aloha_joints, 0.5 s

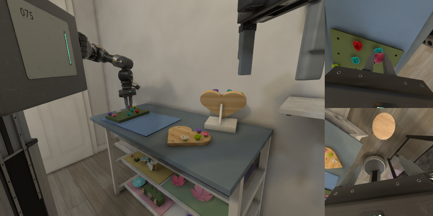R joints 126 22 -125 88 -71 34 152, 574 -234 337, 0 0 -100, 0 -100 0, 110. L joints 82 104 -102 126 -72 -10 71, 216 565 98, 0 0 -100, -63 -77 0, 23. Torso joints 769. Camera 411 -453 345, 3 97 -26, 100 -4 -5
[1.425, 1.822, -1.778, 2.200, -1.264, -0.176, 1.231, 0.21, 2.204, 0.376, -2.182, 1.537, -1.243, 0.593, 2.649, 1.00, 0.769]

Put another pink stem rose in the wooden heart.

[1.428, 1.449, -1.690, 2.258, -1.377, -0.180, 1.650, 0.21, 2.201, 0.377, -2.179, 1.537, -1.247, 0.592, 2.647, 1.00, 0.769]
